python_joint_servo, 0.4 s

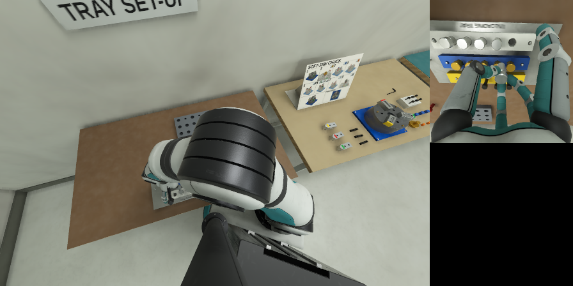R joints -92 29 122 -1 30 21, 44 440 126, 0 0 -100, 32 95 0, 19, tips 0 -16 145, 89 -29 145, 10 14 145, -11 15 145, -89 -29 145. Torso joints 803. Base. Head 18 66. Camera -4 207 875, 39 12 -91, 30 -95 0
arm.servo_j([-1.609, 0.502, 2.121, -0.009, 0.519, 0.373])
arm.gripper.move(0.019)
arm.move_thumb(0.000, -0.016, 0.145)
arm.move_index(0.089, -0.029, 0.145)
arm.move_middle(0.010, 0.014, 0.145)
arm.move_ring(-0.011, 0.015, 0.145)
arm.move_little(-0.089, -0.029, 0.145)
torso.move(0.803)
base.move(0.000, 0.000, 0.000)
head.move(0.307, 1.147)

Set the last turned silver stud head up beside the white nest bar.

arm.servo_j([-1.724, 0.609, 2.093, 0.000, 0.435, 0.418])
arm.gripper.move(0.004)
arm.move_thumb(0.000, 0.003, 0.131)
arm.move_middle(-0.001, -0.001, 0.134)
arm.move_ring(0.001, -0.001, 0.133)
arm.move_little(-0.089, -0.029, 0.146)
